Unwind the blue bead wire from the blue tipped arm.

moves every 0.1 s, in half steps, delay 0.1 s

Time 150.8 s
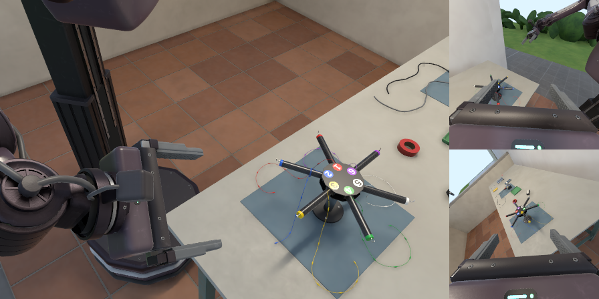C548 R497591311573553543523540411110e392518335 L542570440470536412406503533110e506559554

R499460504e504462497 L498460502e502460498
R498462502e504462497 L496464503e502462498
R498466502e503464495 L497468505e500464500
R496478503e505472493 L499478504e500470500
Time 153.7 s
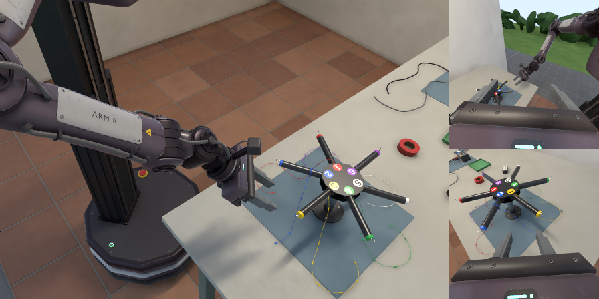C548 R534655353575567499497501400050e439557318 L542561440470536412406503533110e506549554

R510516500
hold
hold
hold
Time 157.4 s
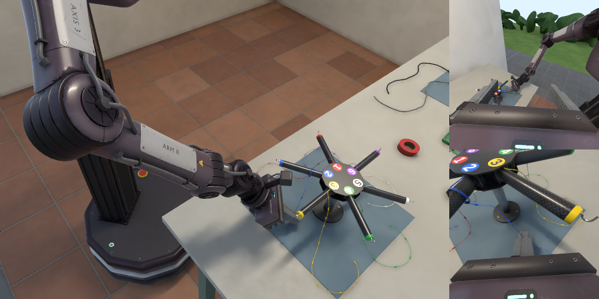C548 R549676355574567497497500400000e453574327 L542561440470536412406503533110e506549554

R437490554
R445488569501502504500
R463482577501504506500
R478478584501502506500
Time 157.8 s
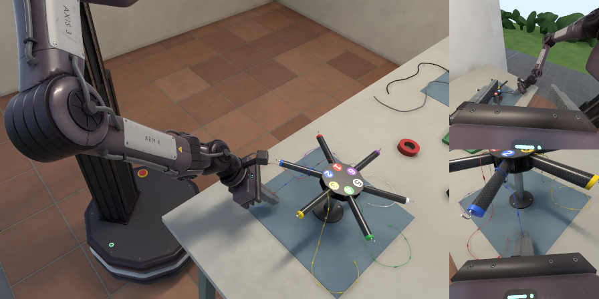C548 R537673370573569496495500400000e450575327 L542561440470536412406503533110e506549554

R489478586499502506500
R497470584499502504500
R501458575501502504500e526512517
R500440559500502500500e520498506
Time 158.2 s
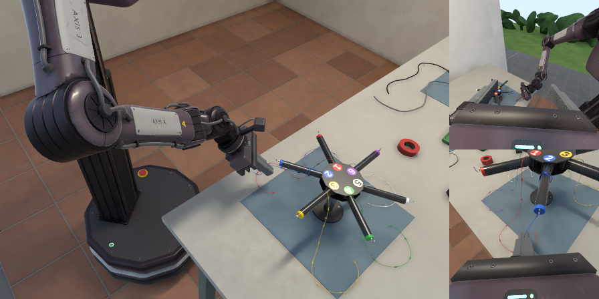C548 R536667388570571495494500400000e454578330 L542561441470536412406503533110e506549554

R494424542499502496500
R487416515499502494500
R480414492500502492500
R472426471500500492500
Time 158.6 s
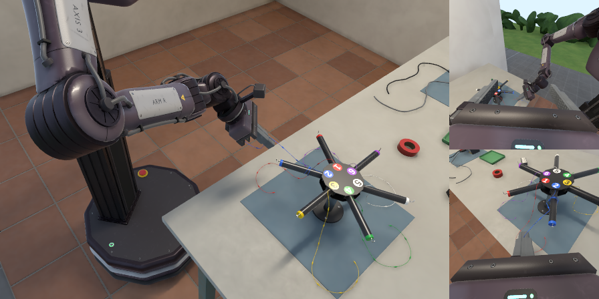C548 R533647392573568494492500400000e453573326 L542561441470536412406503533110e506548554

R468440455498500492500
R470462455
R476480464501500496500
R486492480
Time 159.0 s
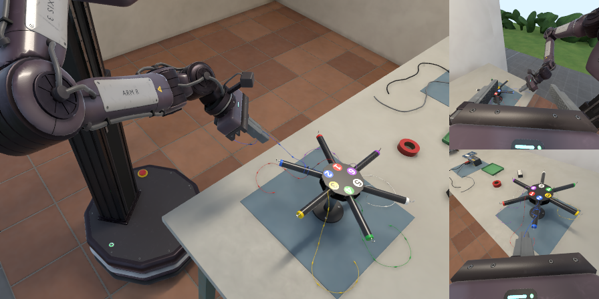C548 R528640383575566494492500400000e444564320 L542561440470536412406503533110e506549554

R494498493
hold
hold
hold
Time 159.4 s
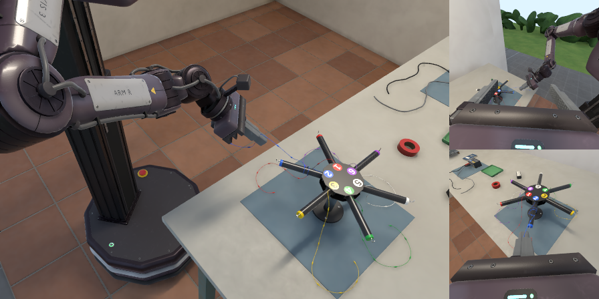C548 R528640382575565494492500400000e443563320 L543561441470536412406503533110e506548554

R484504483
R472514461498500502500
R461540451500500508500
R457566452502498510500
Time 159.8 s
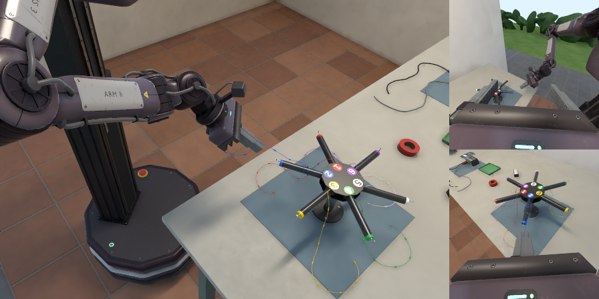C548 R523644375574567494492500400000e439559318 L542561441470536412406503533110e506548554

R465586470500498512500
R475596497501498516500
R488592531501498516500
R496580558501498514500e550562533
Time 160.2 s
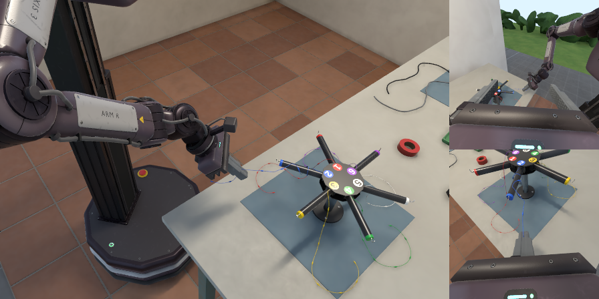C548 R518664374566575496494500400000e442566321 L542561440470536412406503533110e506548554

R504550581
R511514594498498502500
R509474592500498498500
R508440578500498492500
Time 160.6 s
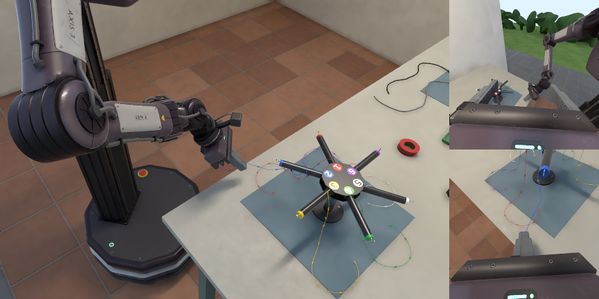C548 R520669393564577497495500400000e451577329 L543561441470536412406503533110e506549554

R501414553499498486500
R493400528499498484500
R485398499499498484500
R476406472499498484500
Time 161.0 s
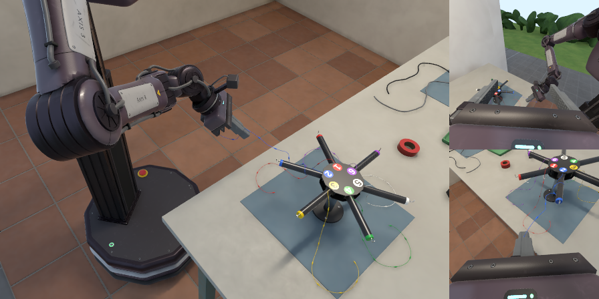C548 R519648400572570498497500400000e453576328 L542561441470536412406503533110e506549554

R464422446499500486500
R455446428500500490500
R449486421499498496500
R449526421500498502500
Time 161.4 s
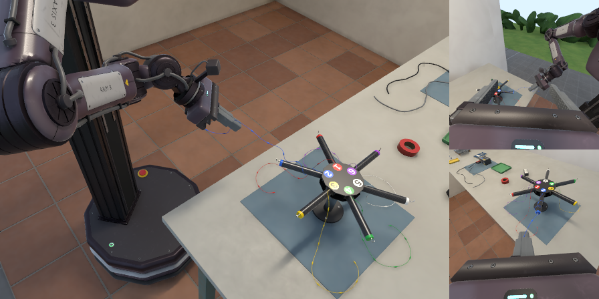C548 R510637386576565498498500400000e440562319 L542561441470536412406503533110e506549554

R454562436500498508500
R463584457501498514500e495486497
R472596485501498516500
R484600509499498516500
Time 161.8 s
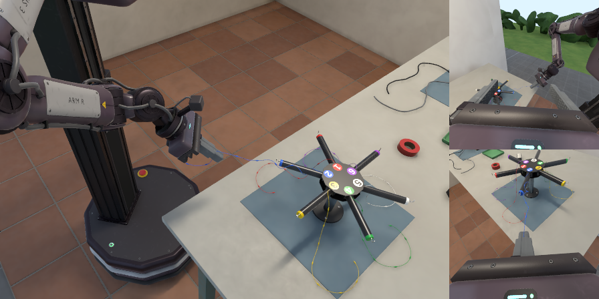C548 R502654376570571500500500400000e437558318 L542561440470536412406503533110e506548554

R490594539499496515500
R498576562498496513500
R505546583500498508500
R511512594e550560543
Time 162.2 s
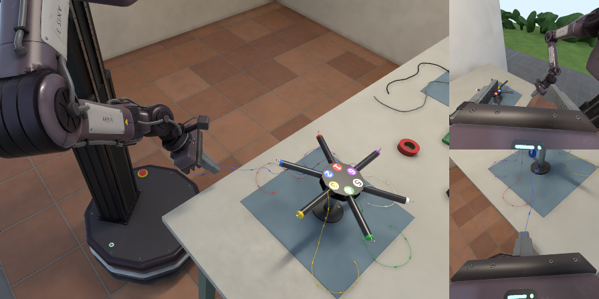C548 R503672391564577501502500400000e447573325 L542561440470536412406503533110e506548554

R513474591500498498500e544544536
R510440580500496492500
R503414556501496485500
R498402529501496484500
